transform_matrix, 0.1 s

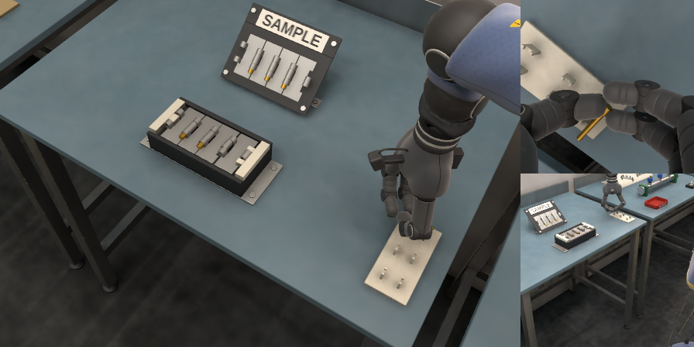R 722 -310 42, -9 3 -100, 93 37 -7, 0, tips 0 -13 158, 15 6 158, -15 10 160. Camera 216 -222 776, 57 17 -81, 30 -95 1
matrix: -0.368 0.926 -0.085 0.722 0.928 0.371 0.025 -0.310 0.055 -0.070 -0.996 0.042; gripper: 0.000; thumb: 0.000 -0.013 0.158; index: 0.015 0.006 0.158; middle: -0.015 0.010 0.160

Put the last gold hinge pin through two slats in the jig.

matrix: -0.486 0.870 -0.083 0.719 0.872 0.489 0.016 -0.283 0.055 -0.065 -0.996 0.073; thumb: 0.000 -0.009 0.156; middle: -0.015 0.005 0.158
